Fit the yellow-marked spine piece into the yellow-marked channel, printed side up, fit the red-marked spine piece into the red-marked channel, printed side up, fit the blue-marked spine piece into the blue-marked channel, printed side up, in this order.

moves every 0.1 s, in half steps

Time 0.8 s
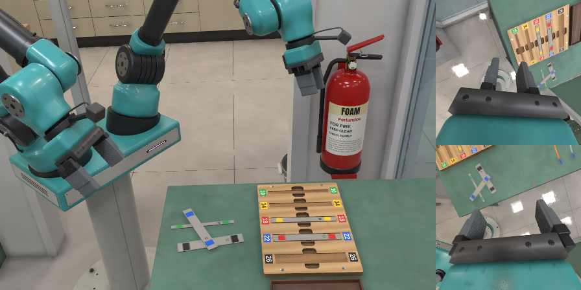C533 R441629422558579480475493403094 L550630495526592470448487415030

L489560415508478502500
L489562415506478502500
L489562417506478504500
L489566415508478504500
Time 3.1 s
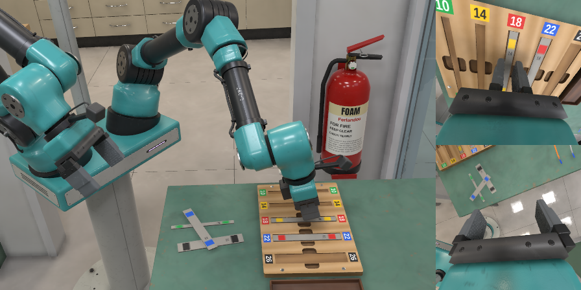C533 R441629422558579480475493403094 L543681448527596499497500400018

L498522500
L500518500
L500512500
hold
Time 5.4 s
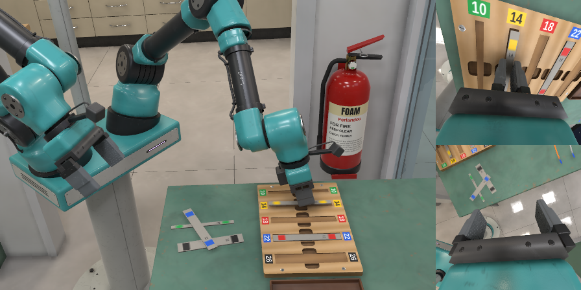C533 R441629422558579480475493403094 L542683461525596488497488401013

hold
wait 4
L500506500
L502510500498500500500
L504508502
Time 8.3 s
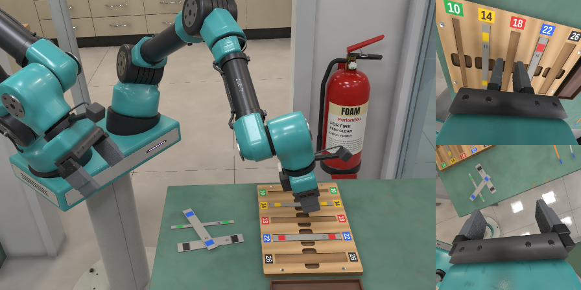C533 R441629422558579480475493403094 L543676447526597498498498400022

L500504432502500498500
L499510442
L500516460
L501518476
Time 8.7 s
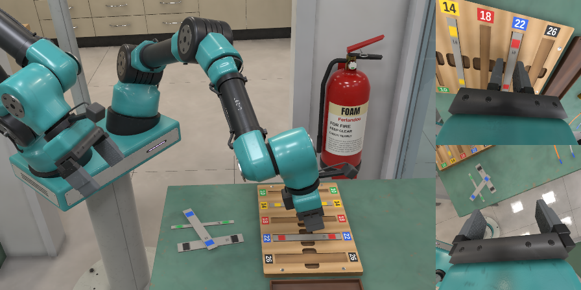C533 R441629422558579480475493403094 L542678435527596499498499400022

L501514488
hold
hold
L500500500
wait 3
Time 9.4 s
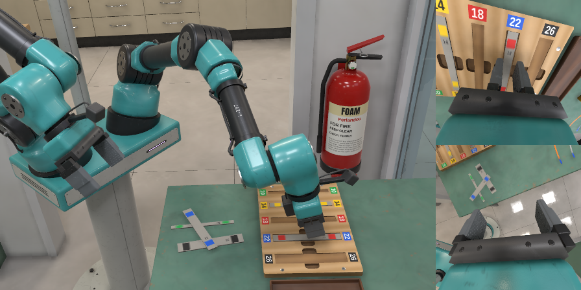C533 R441629422558579480475493403094 L542680433527596499498499400022

hold
L498508502
L498518502
L498520502
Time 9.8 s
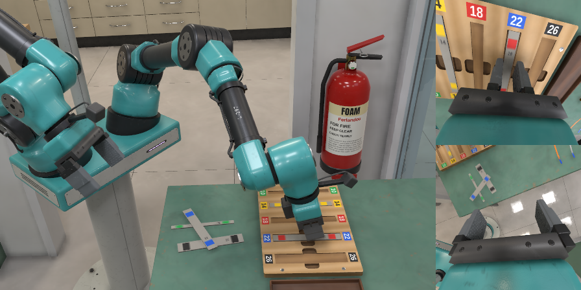C533 R441629422558579480475493403094 L542682434527596499498499400022

L500518500
L500512500
L500510500
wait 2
L500504500500500500478
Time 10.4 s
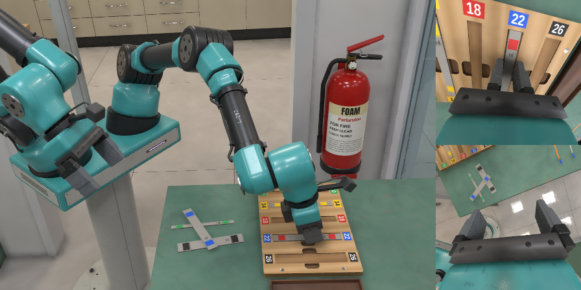C533 R441629422558579480475493403094 L542684434527596499498499400022

hold
hold
hold
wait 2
L502494500
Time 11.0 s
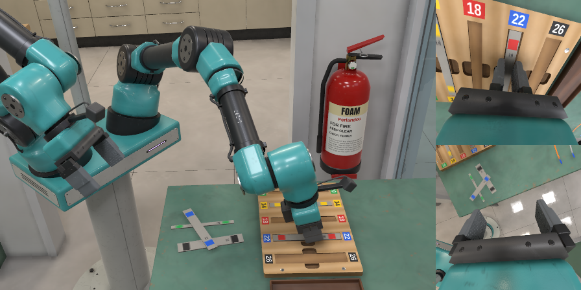C533 R441629422558579480475493403094 L542684434527596499498499400017

L502484500
L499472510496500500500
L499470522494500500500
L500482540492500502500
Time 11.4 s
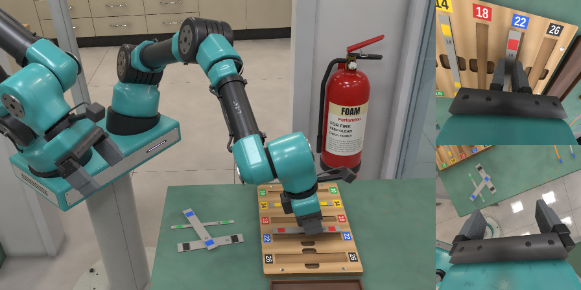C533 R441629422558579480475493403094 L542679436527596496498497400017

L499498550492500502500
L499508550492500502500
L498514540494500502500
L500518526
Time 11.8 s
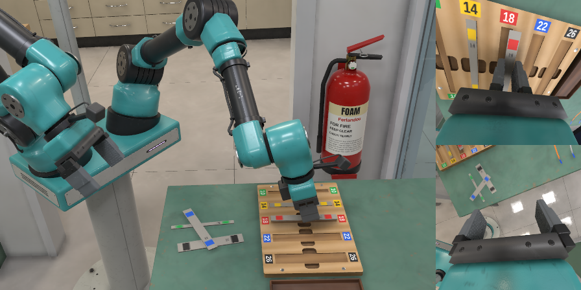C533 R441629422558579480475493403094 L542681446526596491498491400017

L499516512
L500510504
L500502500
hold
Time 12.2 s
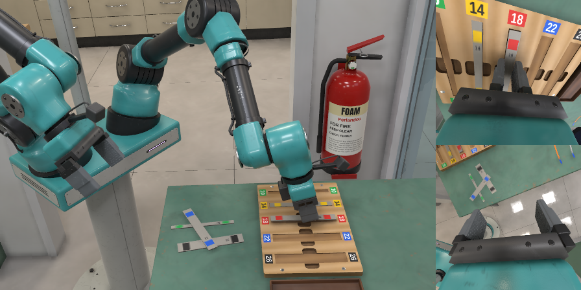C533 R441629422558579480475493403094 L542683448526596491498491400017

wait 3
L500500500
hold
hold
L500506500
L502510500
hold
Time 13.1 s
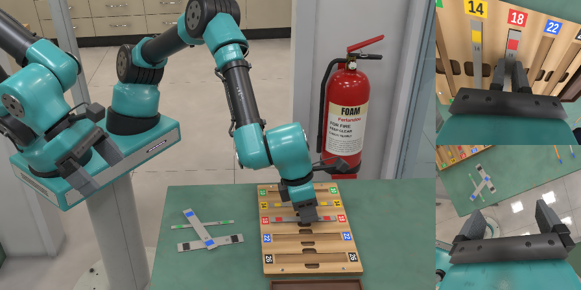C533 R441629422558579480475493403094 L542684448526596491498491400017

L504502502502500498500
L504504502510500499500
L502504500516500499500
L500502500
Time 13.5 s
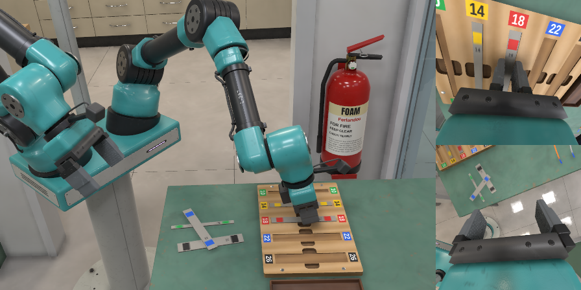C533 R441629422558579480475493403094 L543684448527596497498498400017

hold
L500502500502500500500
hold
L500502500500500500500
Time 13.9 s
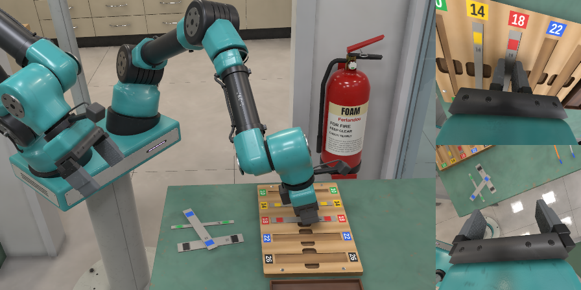C533 R441629422558579480475493403094 L543684448527596499498499400017

hold
L500502500500500500510
L500502500500500500506
hold
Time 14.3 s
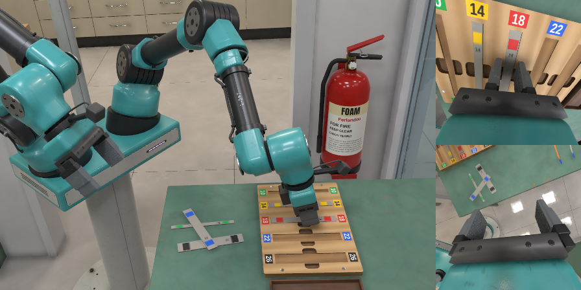C533 R441629422558579480475493403094 L542685448527596499498499400023

hold
L500496500
L494486500
L486476497
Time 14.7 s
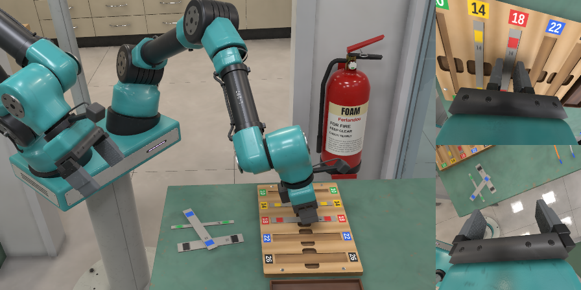C533 R441629422558579480475493403094 L542683448527596499498499400023

L470472496500504500500
L456474497500510500505
L446474495500520500500
L442480495500528500500
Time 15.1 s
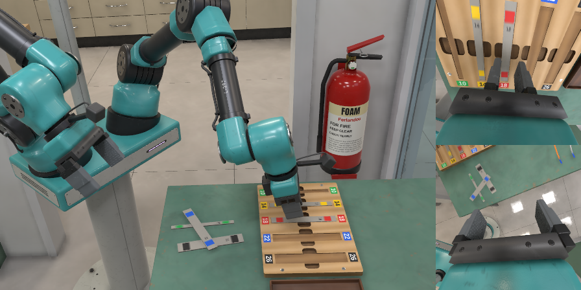C533 R441629422558579480475493403094 L533678447527596496489499401028

L436482494500532500500
L432486494500534500500
L432488494500536500500
L432490496502536500500
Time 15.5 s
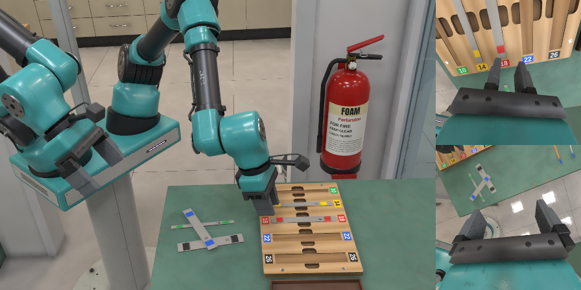C533 R441629422558579480475493403094 L517674446525596489461500408028

L432492494502536500500
L432496494500536500500
L432498494500534500500
L432500494500534500500
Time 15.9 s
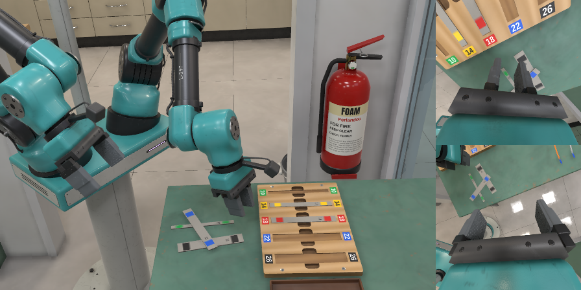C533 R441629422558579480475493403094 L502673445522596483438501422028

L430502494500536502500
L432504494500536502500
L434510494500534500500
L440516496500530500500
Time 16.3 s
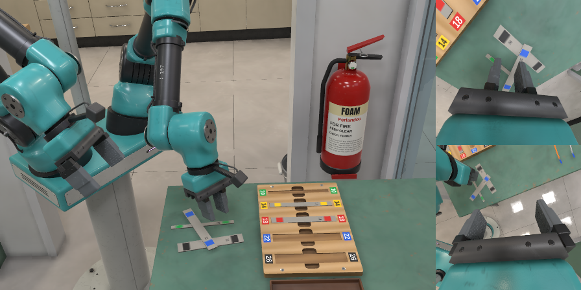C533 R441629422558579480475493403094 L489675444517596479421501438028

L452520497500526500500
L466522498500522500500
L478520497500516500500
L490518499500512500500
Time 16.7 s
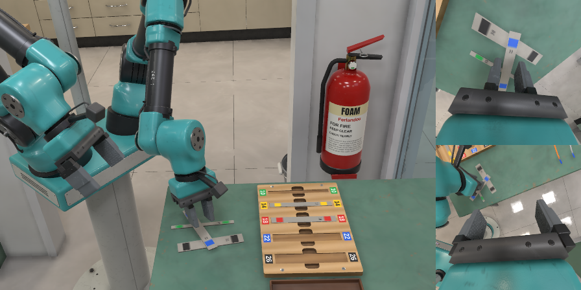C533 R441629422558579480475493403094 L480679443514596476411501453028

hold
hold
L500500500
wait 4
L500510500500500502500
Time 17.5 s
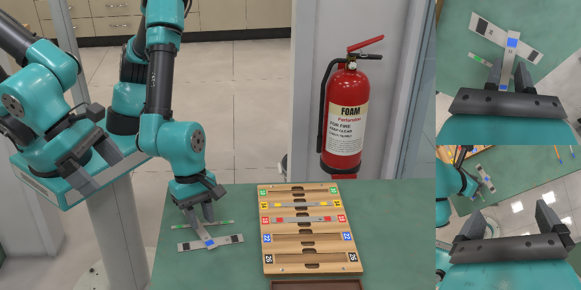C533 R441629422558579480475493403094 L480680443513596476411501455028

L498522500
L500526500500500502500
L500520500
L500514500
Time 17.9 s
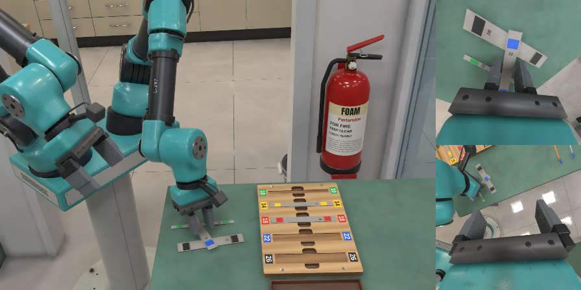C533 R441629422558579480475493403094 L480685443512596476411500455028

L498510500
L500506500
hold
hold
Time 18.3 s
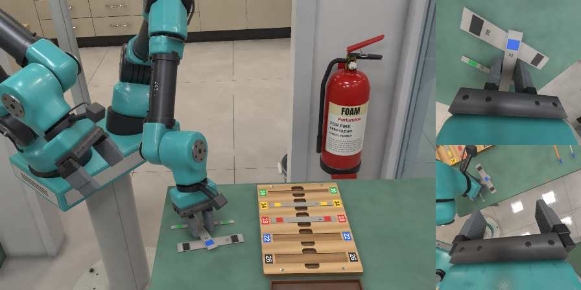C533 R441629422558579480475493403094 L480686443512596476411500455028

L500500500500500500472
hold
hold
hold
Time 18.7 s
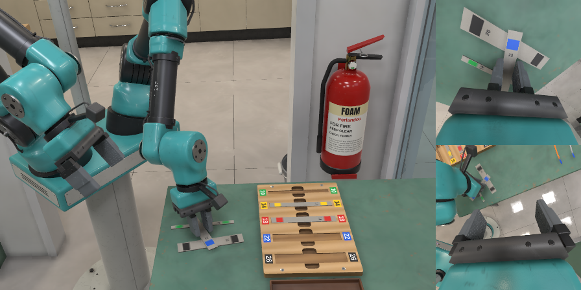C533 R441629422558579480475493403094 L480686443512596476411500455021

hold
hold
L500490500
L500478500
L502464498
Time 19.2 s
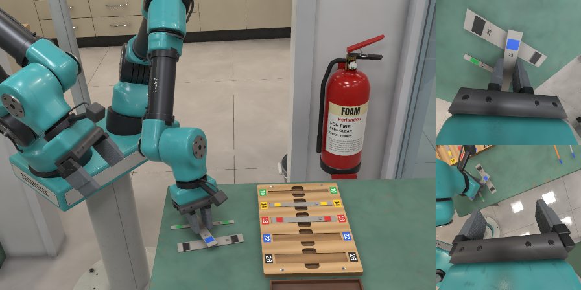C533 R441629422558579480475493403094 L480683443512596476411500455021

L506454498
L518450497500492500500
L534456494500484500500
L549466493498476502500
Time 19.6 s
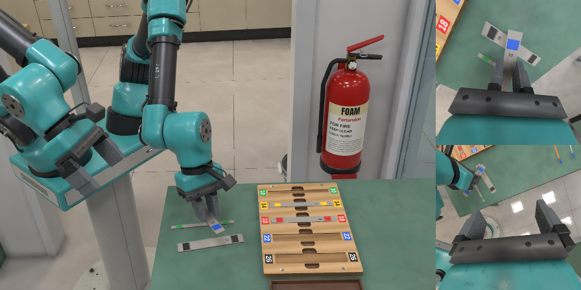C533 R441629422558579480475493403094 L485673442513596476415499448021

L557476491498470502500
L561488490498466500500
L563494490500466500500
L563496492498466502500
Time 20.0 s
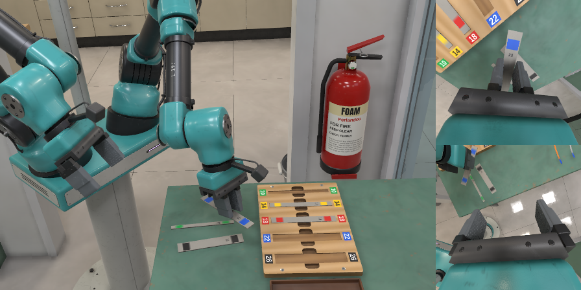C533 R441629422558579480475493403094 L499670440518596479431497428021

L561500492498466502500
L563504490498466500500
L563504490498466500500
L563506492498466500500
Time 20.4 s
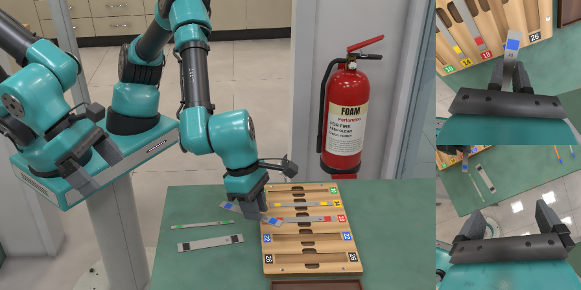C533 R441629422558579480475493403094 L513671438522596483452495412021

L563506492498466500500
L563508492498466502500
L561510490498466502500
L561514490500466500500
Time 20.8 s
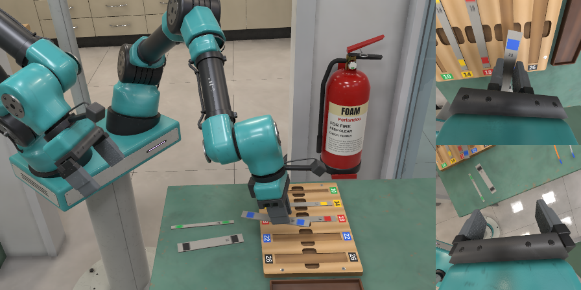C533 R441629422558579480475493403094 L526673436524596488477493403021

L559516491500468500500
L552518493498470500500
L546518495498476500500
L541522492498486500500
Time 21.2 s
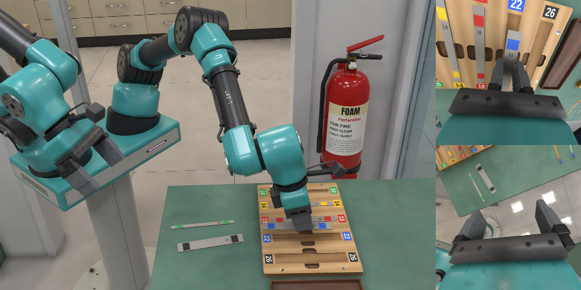C533 R441629422558579480475493403094 L537677434526596492496493400021

L536528494
L522526495
L510520499
L504512500
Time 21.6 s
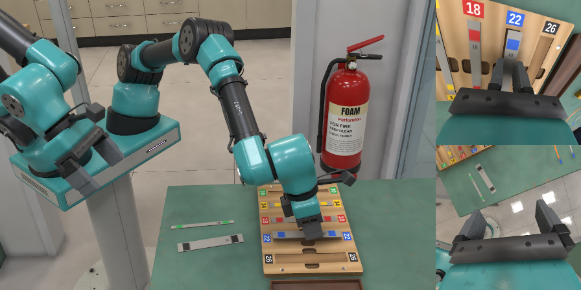C533 R441629422558579480475493403094 L542682433526596492497492400021

hold
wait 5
L500508500
L500514500
L502512502
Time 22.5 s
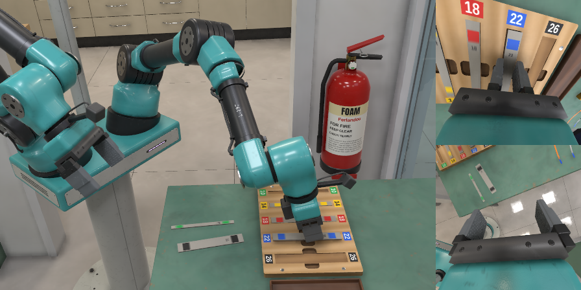C533 R441629422558579480475493403094 L542684433526596492497492400021

L504504504502500498500
L504504502508500498500
L502502500512500499500
L500502500510500499500
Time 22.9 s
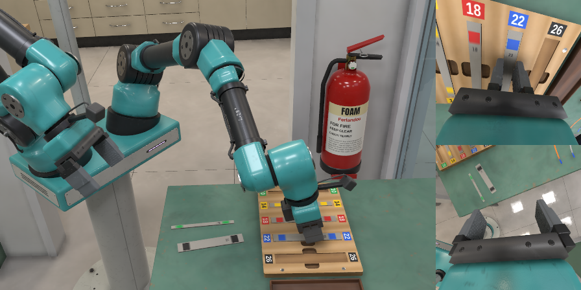C533 R441629422558579480475493403094 L542684434527596497497497400021

hold
hold
L500502500500500500510
L500502500500500500506
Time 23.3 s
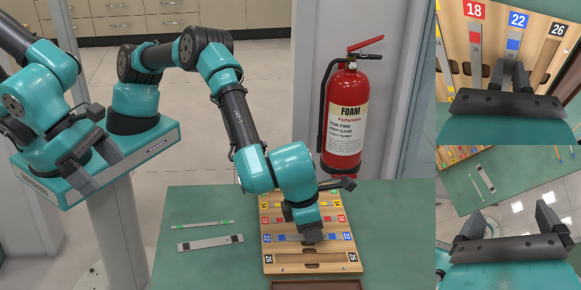C533 R441629422558579480475493403094 L542684434527596498498499400021

hold
hold
L500496500
L500486500
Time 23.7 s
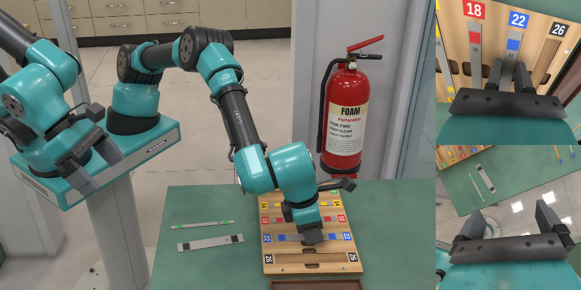C533 R441629422558579480475493403094 L542684434527596499498499400027

L498474502
L493458510
L487446517500500500523
L480438531
